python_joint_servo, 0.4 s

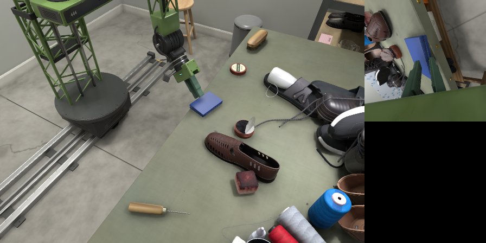R joints 10 55 117 7 -38 89, 913 -172 781, 68 -20 -70, -67 20 -71, 20. Torso joints 663. Base. Camera 1213 -827 1447, -33 58 -75, 87 50 0
arm.servo_j([0.177, 0.960, 2.049, 0.131, -0.661, 1.546])
arm.gripper.move(0.020)
torso.move(0.663)
base.move(0.000, 0.000, 0.000)

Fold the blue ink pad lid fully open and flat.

arm.servo_j([0.176, 0.970, 2.052, 0.128, -0.698, 1.550])
